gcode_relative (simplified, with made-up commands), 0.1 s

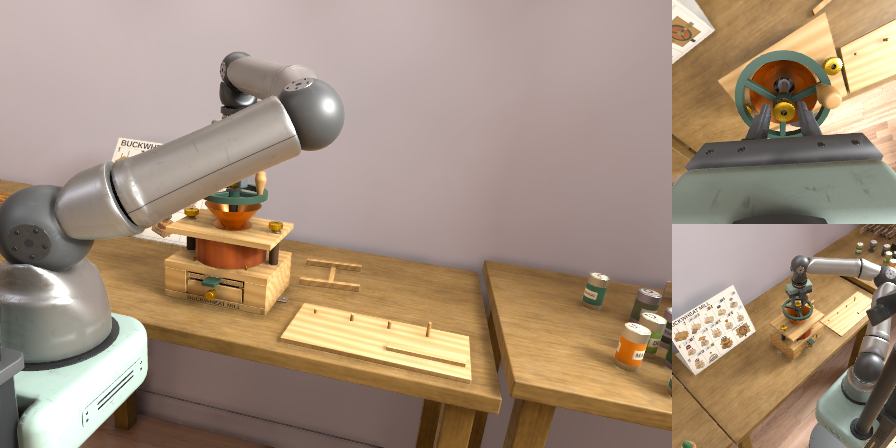R 479 -78 262, 0 1 -100, -40 -92 -1, 38. Base. Camera -475 -470 499, 94 16 -30, 20 -98 10

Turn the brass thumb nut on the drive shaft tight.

G91 G1 X0.0 Y0.0 Z0.0 A0.0 B0.0 C1.4 S38.4
